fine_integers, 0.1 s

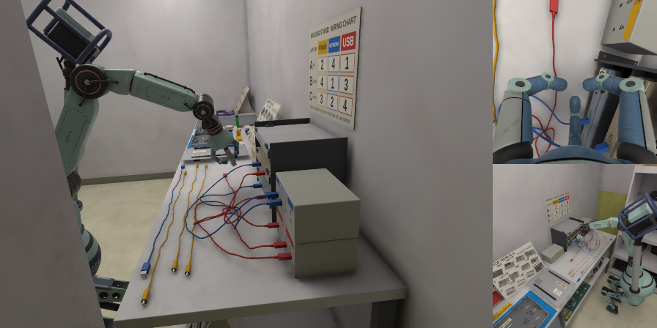R 570 124 106, 34 27 -90, 92 -31 25, 27, tips 0 -21 132, 19 11 132, -18 11 133. Base. Camera 536 -974 448, 8 95 -31, 99 -10 -6
57035,12408,10648,-24398,-18304,-6920,2702,0,-2145,13248,1864,1082,13234,-1850,1101,13252,0,0,0

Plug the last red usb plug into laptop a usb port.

56437,15926,9250,-21434,-20712,-6697,2691,0,-2084,13282,1822,1013,13244,-1862,1098,13245,6,1,0
